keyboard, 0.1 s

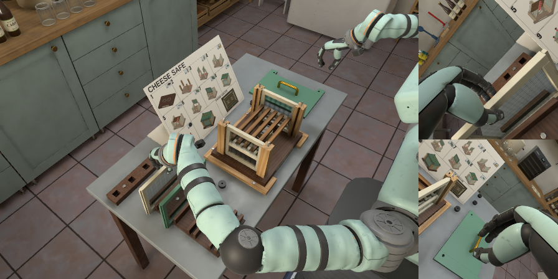R 409 641 897, 0 100 0, -75 1 67, 18, tips 13 24 104, 20 54 106, 5 54 105. L -143 764 544, 0 100 -1, 80 0 -60, 23, tips 12 -22 105, 20 -57 105, 5 -58 105. Base. Camera 917, 0 76 65, 100 0 0

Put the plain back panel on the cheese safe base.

L> f1 x5 thumb 0 -5 0 index 0 2 0 middle 0 3 0
